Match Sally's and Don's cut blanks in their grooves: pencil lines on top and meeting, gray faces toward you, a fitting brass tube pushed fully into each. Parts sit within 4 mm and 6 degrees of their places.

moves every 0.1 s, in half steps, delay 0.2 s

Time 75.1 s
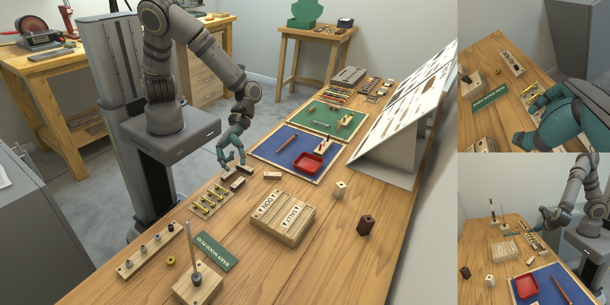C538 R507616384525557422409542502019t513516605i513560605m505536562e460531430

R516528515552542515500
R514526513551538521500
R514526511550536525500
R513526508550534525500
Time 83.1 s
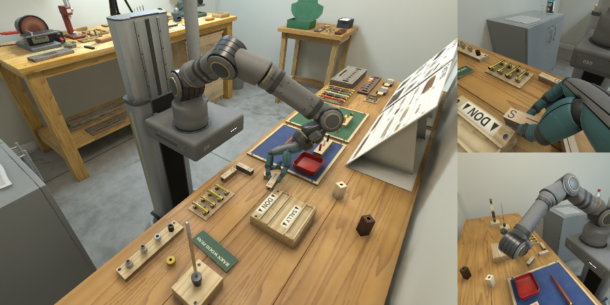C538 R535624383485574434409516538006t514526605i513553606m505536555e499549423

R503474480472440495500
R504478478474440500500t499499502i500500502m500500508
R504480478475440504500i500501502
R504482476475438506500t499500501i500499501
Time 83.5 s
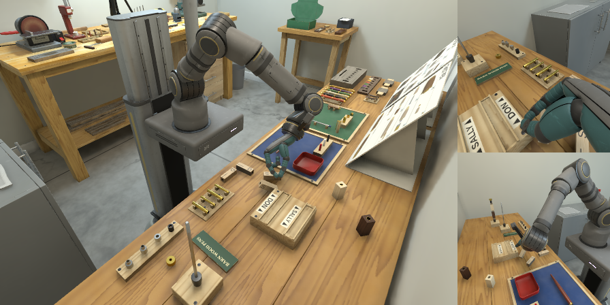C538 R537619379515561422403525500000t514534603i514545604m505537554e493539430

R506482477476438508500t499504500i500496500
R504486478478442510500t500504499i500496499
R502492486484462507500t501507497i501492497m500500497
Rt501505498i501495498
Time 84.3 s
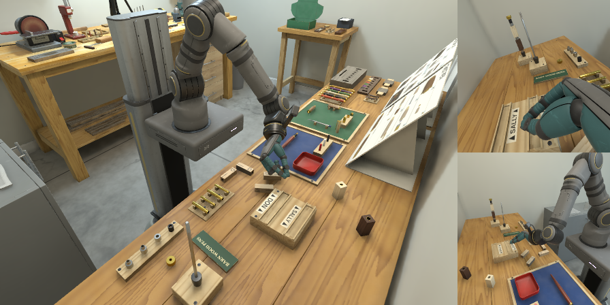C538 R539615374550548428414514450000t513535604i514544605m505537558e487533435

R496500501513504508500t500488502i499513502m500500502
R493502505526508517500t500471501i499529501m500500504
R491502507538514525500t500467500i499533500m500500504
R490504510547518531500m500500502
R490506510554520530500i500511498m500500501
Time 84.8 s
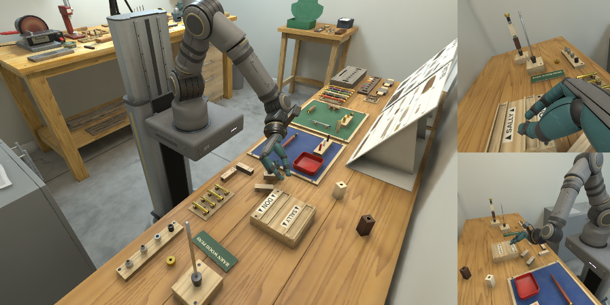C538 R538615375544557431412513454020t513517606i513563607m505537560e486533436

R488510510558520528500i500503499
R488512510560520527500
R488514510561520525500
R486514510561520521500
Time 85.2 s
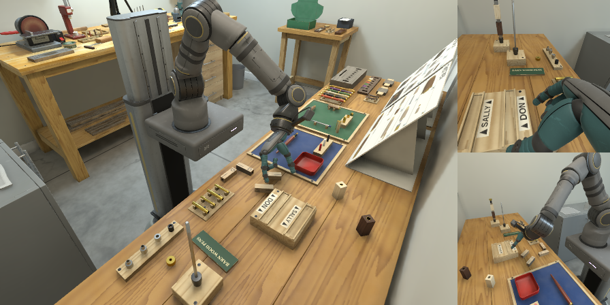C538 R535617377525583450405509469045t512500605i513579606m505536562e487535432

R486516508562522519500
R484518507562522517500
R484520507562524515500
R484520507563524513500
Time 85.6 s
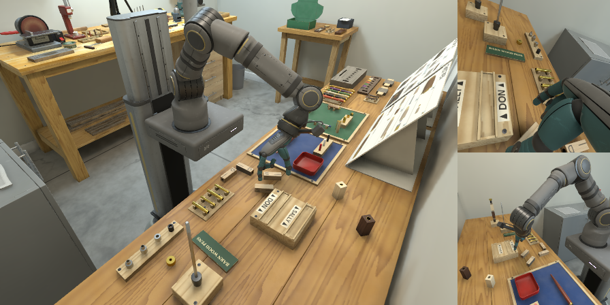C538 R532620380509598482401506484046t513499605i513579606m505536562e489542423

R484522507561524509500
R483526505560524506500
R485532505552520505500
R489538504536514502500
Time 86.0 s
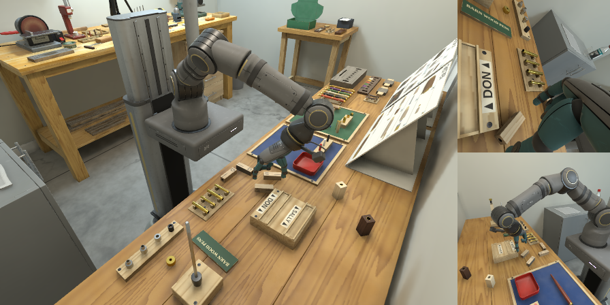C538 R530624383502598519400502500046t513499605i513579606m505536562e492554414

R493534503520508501500
R496522501
hold
hold
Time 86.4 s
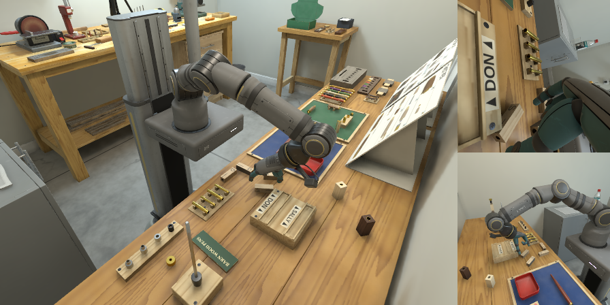C538 R528630384503592539400500509046t513499605i513579606m505536562e493562410

hold
R500512498
R500524498
R500532498
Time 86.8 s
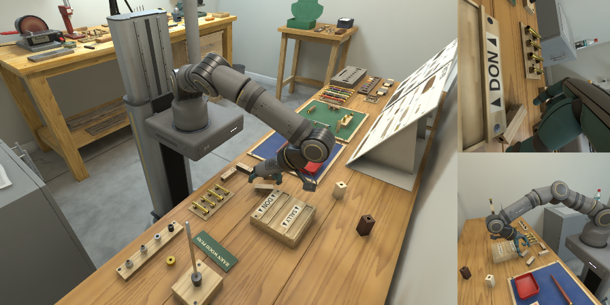C538 R528631384503592539400500509046t513499605i513579606m505536562e493562410

R500530498
R500520500
R500510500
hold
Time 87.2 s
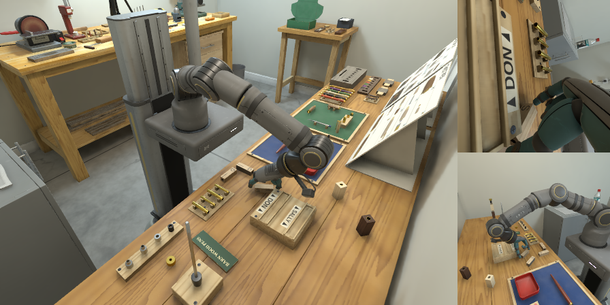C538 R528636384503592539400500509046t513499605i513579606m505536562e493565409

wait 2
Rt500504500i500496500
hold
Rt500504500i500496500
Rt500503500i500496500
Rt500503500i500496500
Rt500503500i500496500
Rt500503500i500496500
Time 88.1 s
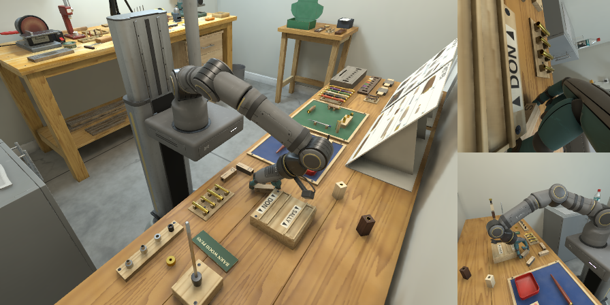C538 R528637384503592539400500509035t512506605i513571606m505536562e493565409

Rt500503500i500496500
Rt500503500i500496500
Rt500501500i500498500
Rt501505500i501494500m500500498
Rt501506500m500500497
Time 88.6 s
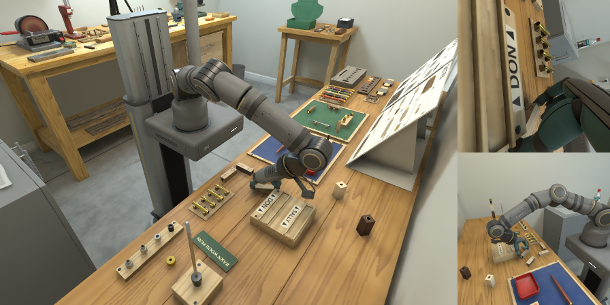C538 R528637384503592539400500509034t512507605i513569606m505536562e493565409

Rt500507499i500493499
Rm500500497
Rt500507500
Rm500500497
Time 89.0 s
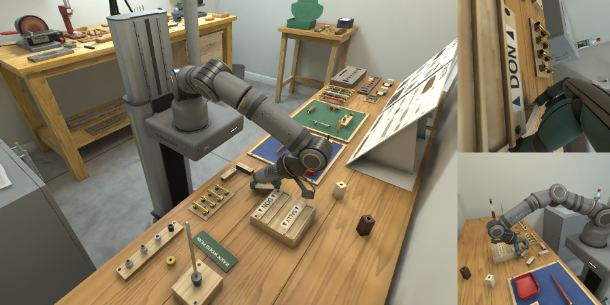C538 R528637384503592539400500509032t513508604i513568605m505537559e493565409

hold
hold
R500480500m500501498
R500462498494498497500
R497450493479492494500
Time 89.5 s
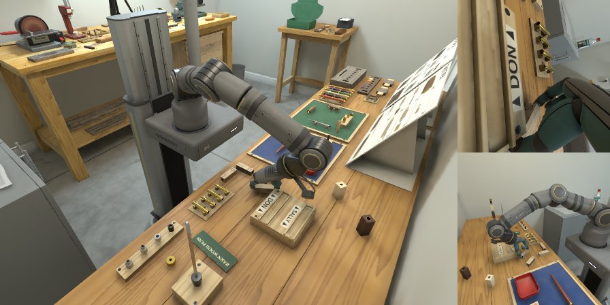C538 R528637384503592539400500509032t513508605i512568605m505537556e493565409

R496454489461484489500
R495460485448480485500
R493468483442480482500
R493474481441480480500
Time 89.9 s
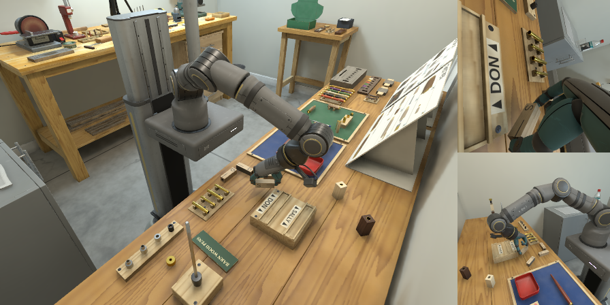C538 R528629382505597525400505503032t513508605i512568605m505538554e489553414

R491476480439482479500
R492478478439482479500
R490478476438482481500
R491482472438482483500
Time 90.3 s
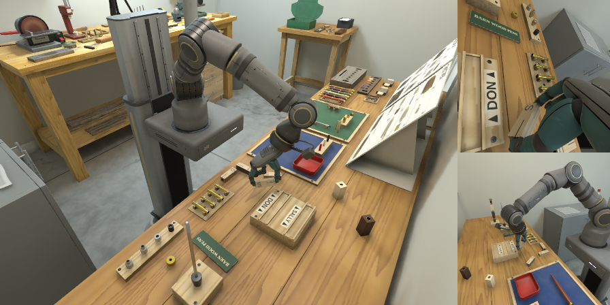C538 R527625378516598490402515488032t513508605i512568605m505538554e483539424

R491484470438482485500
R492486466439480489500
R492488462438476493500
R489490456441472498500
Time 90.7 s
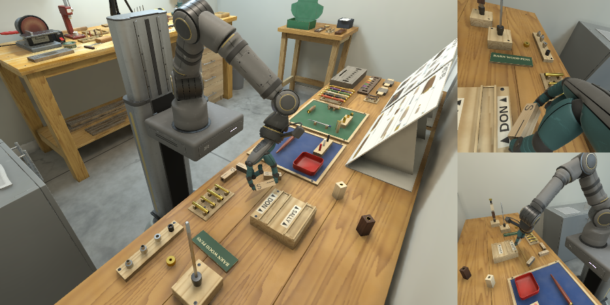C538 R525621371529584453406515469032t513508605i512568605m505538554e481532433

R489492447445466503500e503506492
R487494437452458508500
R486498427459452511500
R487502421472444511500
